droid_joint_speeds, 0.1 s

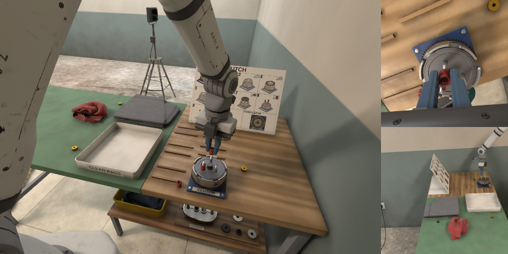R joints 46 30 112 0 38 -12, 403 -352 949, 1 0 -100, -56 -83 0, 15. Torso joints 535. Base. Camera -28 -242 1333, 82 -7 -57, -7 -100 3

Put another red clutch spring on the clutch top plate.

[0.00, 0.14, 0.02, 0.00, -0.15, 0.00, 1.00, 0.000, 0.000, 0.000, 0.00]
